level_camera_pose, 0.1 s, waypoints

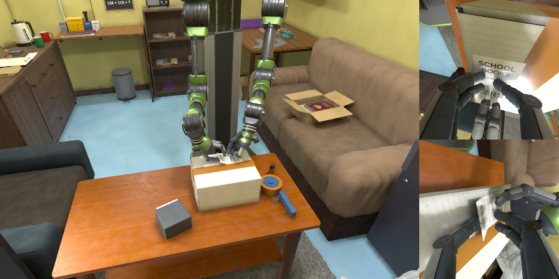R 38 774 969, 73 66 16, 65 -75 13, 22, tips 0 -22 146, 12 17 147, -12 17 146. L 93 785 990, -50 86 6, 20 18 -96, 13, tips 0 15 145, 12 -15 146, -12 -14 146. Base. Camera 956, -1 58 82, 100 2 0
R509694492573566516565425513022t500500500i500500500m500500500 L523696498450586506520518404013t500500500i500500500m500500500 B500500500

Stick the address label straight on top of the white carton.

R505693491573567515565426513016t500506498 L523697498451587506520518404023t500511503 B500500499
